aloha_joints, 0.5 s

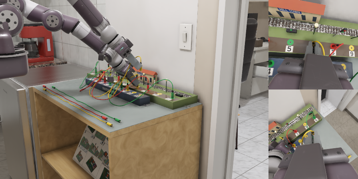R joints -2 -3 86 54 -79 20 100, 555 -248 185, 60 -31 -74, -46 -89 0, 9. L joints -29 71 31 28 -56 21 73, 671 -79 59, 67 -4 -75, -6 -100 0, 10. Torso joints 820. Base. Camera -167 -1174 408, 58 77 -27, 80 -61 -1
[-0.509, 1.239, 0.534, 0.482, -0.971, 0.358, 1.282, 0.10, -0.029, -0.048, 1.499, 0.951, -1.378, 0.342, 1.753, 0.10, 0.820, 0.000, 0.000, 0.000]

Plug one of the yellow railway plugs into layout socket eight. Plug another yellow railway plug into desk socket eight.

[-0.509, 1.223, 0.547, 0.493, -0.968, 0.356, 1.282, 0.00, -0.029, -0.051, 1.497, 0.955, -1.376, 0.342, 1.751, 0.00, 0.819, 0.000, 0.000, 0.000]
